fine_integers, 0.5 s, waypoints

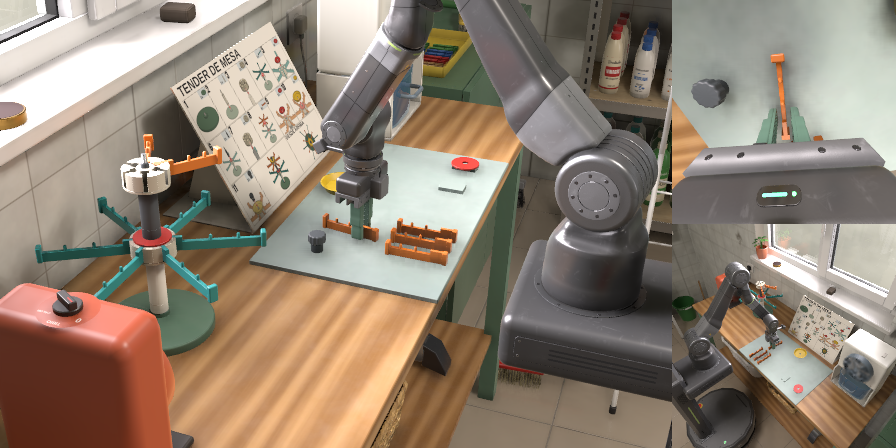R 478 -146 26, 0 0 -100, -16 -99 0, 18. Base. Camera 2 1255 859, 31 -82 -49, -94 -35 1
47801,-14560,2560,31288,-2446,65,1826,0,0,0

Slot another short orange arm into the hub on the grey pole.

47819,-14557,2525,31289,-2445,61,26,-5,-6,0
